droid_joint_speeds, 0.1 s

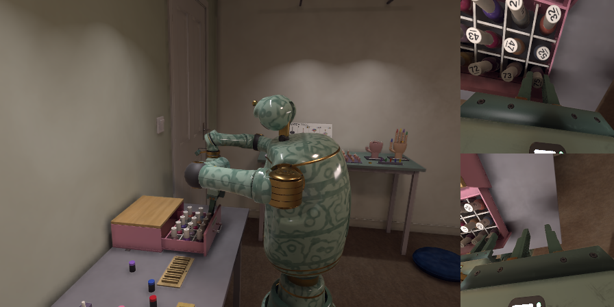R joints 91 67 -73 119 132 -122 -88, 442 -313 169, 1 1 -100, 1 -100 -1, 31. L joints 101 -14 -100 84 110 -98 -49, 408 -147 84, 17 1 -98, 1 -100 -1, 20. Torso joints 252. Base. Camera 97 1113 661, 17 -96 -23, -98 -18 1

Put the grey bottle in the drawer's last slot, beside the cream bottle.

[0.00, 0.00, 0.00, -0.01, 0.00, 0.00, -0.01, 0.72, -0.05, -0.02, -0.03, -0.04, -0.05, 0.03, -0.02, 1.00, 0.000, 0.000, 0.000, 0.00]
